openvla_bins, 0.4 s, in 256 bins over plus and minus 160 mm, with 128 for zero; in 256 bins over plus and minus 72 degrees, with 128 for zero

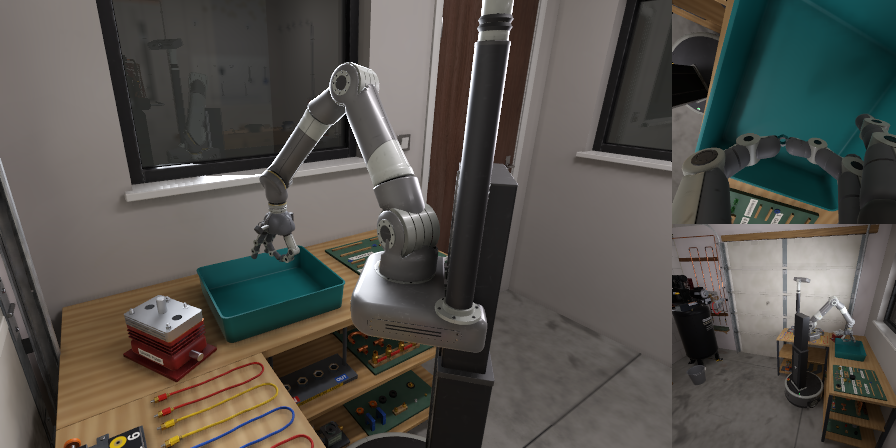R -189 120 1313, 0 94 35, -79 -22 57, 6, tips 0 -17 158, 30 101 174, 0 12 160, -30 100 173. Base. Camera 753, 0 -94 -35

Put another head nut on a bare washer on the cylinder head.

75 142 77 128 115 123 0 128 128 128 128 128 128 128 128 128 128 128 128 128 128 128
